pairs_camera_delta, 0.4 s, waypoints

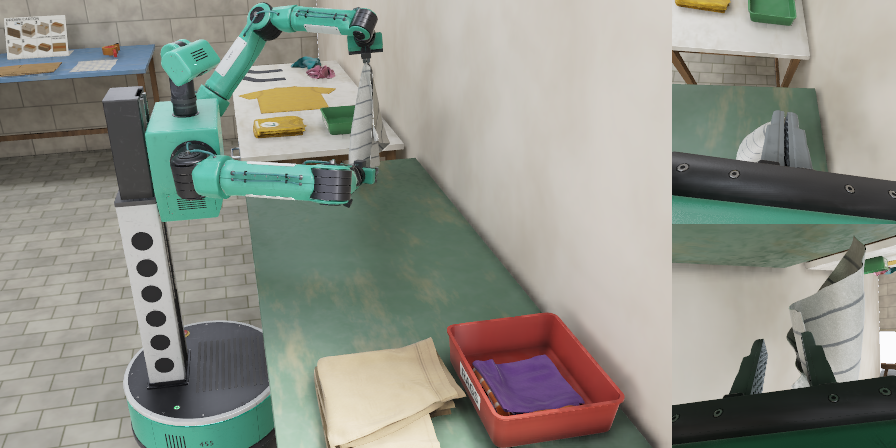R 114 -183 2186, 40 -22 89, -92 -15 37, 36. L 101 -554 2166, 8 26 96, 99 -8 -6, 2. Base. Camera 968, -3 -89 -45

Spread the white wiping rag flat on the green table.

R: position x=+0 y=+0 z=+0 | L: position x=+0 y=+0 z=+0 rotation rx=+0.0 ry=-0.1 rz=+0.0 grip=-2 | base forward=+0 left=+0 turn_left=+0.0
